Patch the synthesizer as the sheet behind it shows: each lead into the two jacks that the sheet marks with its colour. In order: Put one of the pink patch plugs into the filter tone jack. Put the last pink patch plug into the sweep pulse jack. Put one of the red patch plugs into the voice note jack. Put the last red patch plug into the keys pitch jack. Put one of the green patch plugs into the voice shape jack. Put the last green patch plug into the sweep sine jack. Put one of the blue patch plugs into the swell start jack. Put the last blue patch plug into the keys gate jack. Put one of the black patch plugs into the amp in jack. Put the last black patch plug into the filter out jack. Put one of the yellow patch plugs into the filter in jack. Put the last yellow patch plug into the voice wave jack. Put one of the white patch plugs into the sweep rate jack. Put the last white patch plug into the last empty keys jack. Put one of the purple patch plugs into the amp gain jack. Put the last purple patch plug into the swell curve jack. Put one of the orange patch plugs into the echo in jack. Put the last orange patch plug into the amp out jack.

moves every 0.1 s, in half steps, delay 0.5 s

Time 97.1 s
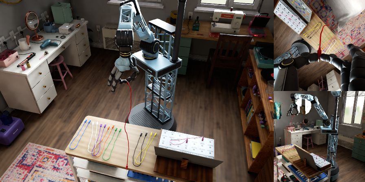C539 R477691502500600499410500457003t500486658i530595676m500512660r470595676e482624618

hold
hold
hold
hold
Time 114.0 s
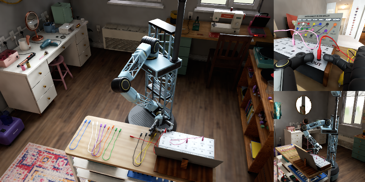C539 R548838531514500401401499486025t500473658i530620661m500521660r470622659e462754575

R501494497547502507500e489398493
R501496497550502508500
R501494497550500508500
R499494498548500508500
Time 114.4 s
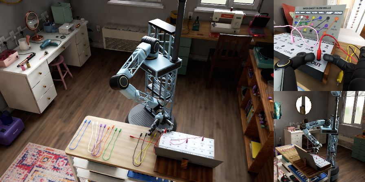C539 R548838531513517402401499486022t500476658i530624658m500521660r470625657e460747575

R499494498548502508500
R501496497548502508500
R501496497548500508500
R499496496546500509500
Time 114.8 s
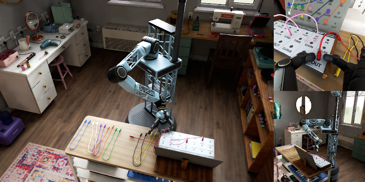C539 R548837530510553416401498487021t500477658i530625657m500521660r470625657e458722574

R499494496541502509500
R501496496539502507500
R499496496537500508500e585414495
R498496494534500507500
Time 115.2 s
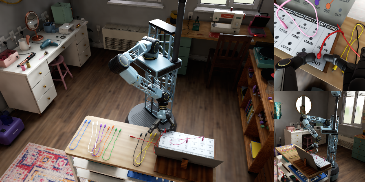C539 R548837531506576435401497488021t500477658i530625657m500521660r470625657e462706574

R500496494530500506500e558456496
R498498494528500507500e520494495
R496498495530500506500e487524494
R497498497534502507500e469546492
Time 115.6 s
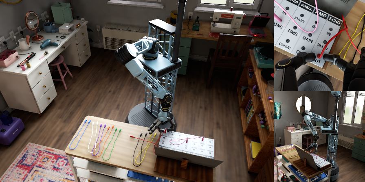C539 R548837531501591460401496488021t500477658i530625657m500521660r470625657e474686573

R497500499530500506500
R501500502520500503500
hold
R498500501504500501500
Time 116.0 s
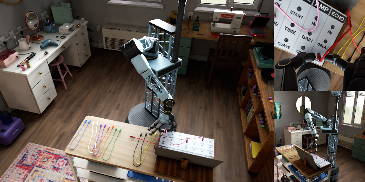C539 R548836530497598480401494487021t500477658i530625657m500521660r470625657e485676572

R498500501
hold
hold
R498500501
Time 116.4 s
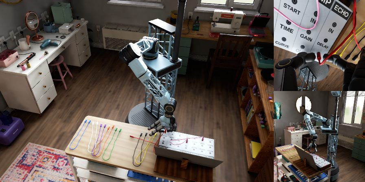C539 R548836531494600498401494486021t500477658i530625657m500521660r470625657e481684571

R498502501
hold
Rt500501500m500498500
R501500502t500504500m500495500
hold
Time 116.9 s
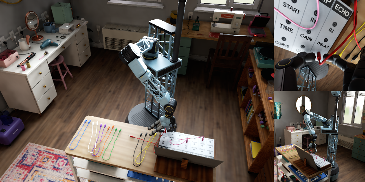C539 R548836531494600499401494486021t500477658i530625657m500521660r470625657e481685570

Rt500504500m500495500
Rt500504500m500495500
Rm500495500
Rt500499500m500499500
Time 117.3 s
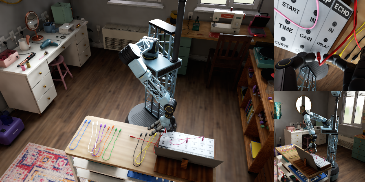C539 R548836531494600499401494486020t500477658i530625657m500520660r470625657e481685570

Rt500506495i500496503m500489493r500498502
Rt500514491i500493506m500478485r500494505
Rt500519487i500493506m500471478r500492507
Ri500492506m500473480r500492506
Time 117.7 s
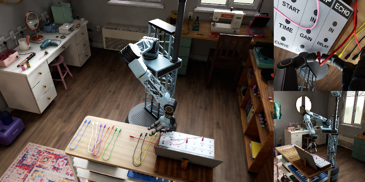C539 R548836531494600499401494486009t500482658i530625657m500514660r470625657e481685570

R500494500t500519489i500492506m500471480r500492506
R500492500i500492506r500492506
R500486500t500519488i500492505r500492505
R498480501i500492505r500492505
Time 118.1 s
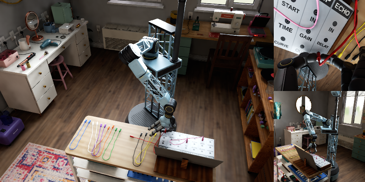C539 R548837531494600499401494486006t500483657i530620661m500512659r470621660e481685570

R498480501i500492505r500493504
R500478500i500492505m500470479r500493504
R502460499i500493504r500494503
R501436502r500495503
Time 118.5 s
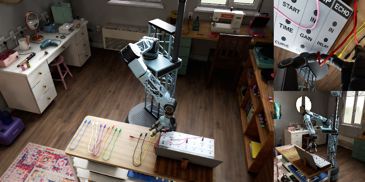C539 R548836531494600499401494486005t500483657i530611668m500512659r470612668e481685570

R501418502r500496502
R501414497498502501500
R516424486
R533440473500504500500
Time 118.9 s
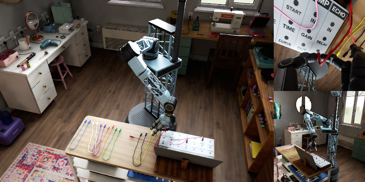C539 R548829531494600499401494486005t500483657i530600674m500512659r470601674e480680573

R559466451500506500500i500498500r500498500
R582486432497506499500
R595498421497506499500i500498501r500498501
R597500421497506499500
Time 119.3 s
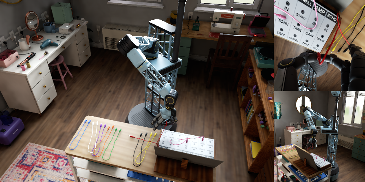C539 R549814530494600498401494487005t500483657i530598675m500512659r470598675e478671577

R597500421496506499500
R599500420496506499500
R596500419496506499500
R589506423
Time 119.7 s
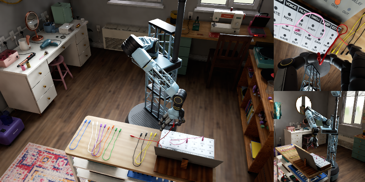C539 R562807519494600497401494491005t500483657i530596675m500512659r470595676e486671575

R570522441
R548542462
R520562480
R506574494
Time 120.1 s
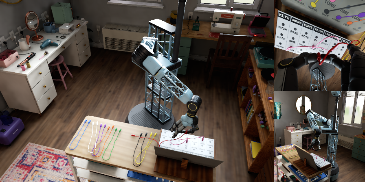C539 R583808501494600497400494495005t500483657i530596676m500512659r470595677e503682565

R499576498
R498568501
R498544501
R498522501
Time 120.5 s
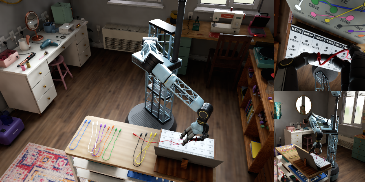C539 R597814490494600496400494496005t500483657i530596676m500512659r470595677e519695560

R498508501
hold
hold
hold
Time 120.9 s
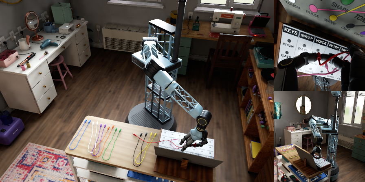C539 R597829490494600496400494496005t500483657i530596676m500512659r470595677e522705558

hold
R501502502
R501506504
R501512504503500501500
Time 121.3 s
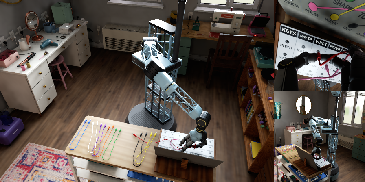C539 R597831490494600495400494496005t500483657i530596676m500512659r470595677e522707558

R501516504
R501516504
R501512504
R499508503
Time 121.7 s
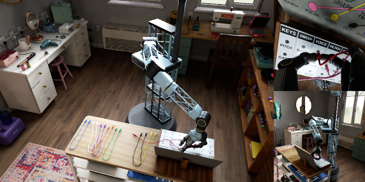C539 R597831490494600495400494496005t500483657i530596676m500512659r470595677e522707558

R500506500
R500504500
hold
hold
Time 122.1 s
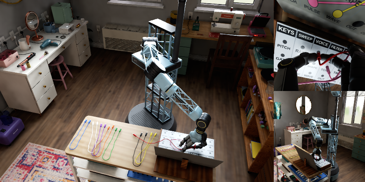C539 R597835491494600496400494496005t500483657i530596676m500512659r470595677e523709557

R500506500
R500510500
R500514500
R500514500
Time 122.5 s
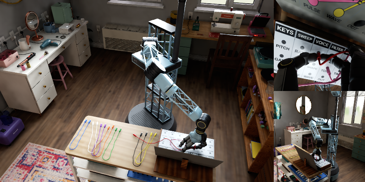C539 R597836491494600496400494496005t500483657i530596676m500512659r470595677e523710557

R500514500
R502516499
R502520499
R502524499e504508501
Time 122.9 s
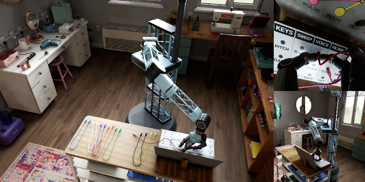C539 R597837491494600497400494496006t500483657i530596676m500512659r470595677e524711557

R500524500
R500522500
R500516500
R498508501501500496500
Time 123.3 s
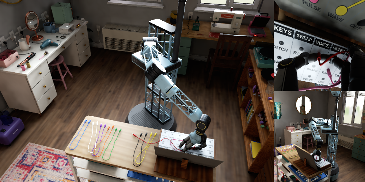C539 R597838491493600497400493496006t500484657i530596676m500512659r470596676e524712557

R498506501
R498504501t500519489r500499500
R498502501t500514492i500507496m500477485r500505498
Rt500503498i500520488m500494496r500517490
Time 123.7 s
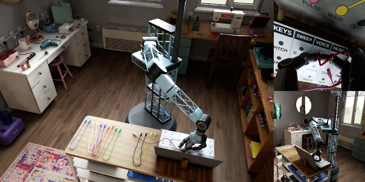C539 R597838491492600496400492496006t500484656i530596676m500513659r470596676e526712557

Rt500495501i500521487m500507500r500525484
Rt500493501i500519487m500509501r500521485
Rt500493502i500513490m500509502r500514489
Rt500496501m500505501
Rt500499500m500501500
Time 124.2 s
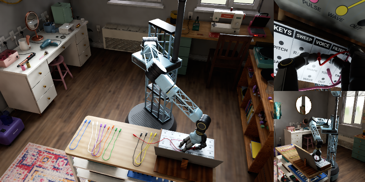C539 R597838491493600497400493496006t500484657i530597676m500512659r470597676e525712557

Rm500499500
hold
hold
R500490500
